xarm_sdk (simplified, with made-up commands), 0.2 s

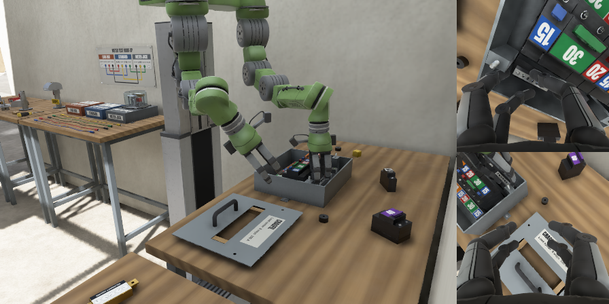R 454 -336 152, 38 42 -82, 75 -67 0, 51, tips 19 -34 147, 18 34 147, -18 34 147, -18 -34 147. L 516 -112 63, 7 2 -100, -51 86 -2, 32, tips 19 2 144, 18 -46 147, -18 -3 143, -18 45 147. Base. Camera 853 -1061 485, -56 76 -32, 81 58 -4
right.set_servo_cartesian([453.8, -336.1, 152.1, 179.9, -34.5, 48.3])
right.set_gripper_position(346)
right.move_thumb(18.6, -33.8, 146.6)
right.move_index(18.4, 33.6, 146.9)
right.move_middle(-18.4, 33.5, 146.9)
right.move_ring(-18.4, -33.8, 146.6)
left.set_servo_cartesian([515.7, -111.6, 62.9, -179.0, 4.1, -149.4])
left.set_gripper_position(214)
left.move_thumb(19.1, 1.7, 143.6)
left.move_index(18.4, -46.1, 147.0)
left.move_middle(-18.4, -3.0, 143.1)
left.move_ring(-18.4, 45.5, 147.3)
base.move(0.0, 0.0, 0.0)

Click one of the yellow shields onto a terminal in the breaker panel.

right.set_servo_cartesian([453.9, -336.2, 151.9, 179.9, -34.5, 48.4])
right.set_gripper_position(347)
right.move_thumb(18.5, -33.9, 146.6)
right.move_index(18.4, 33.7, 146.8)
right.move_middle(-18.4, 33.9, 147.2)
right.move_ring(-18.4, -34.2, 146.6)
left.set_servo_cartesian([515.6, -111.8, 92.2, -179.0, 4.1, -149.4])
left.set_gripper_position(207)
left.move_thumb(18.1, 1.7, 143.6)
left.move_index(18.4, -46.6, 147.1)
left.move_middle(-18.4, -2.6, 143.1)
base.move(-0.1, 0.0, 0.0)
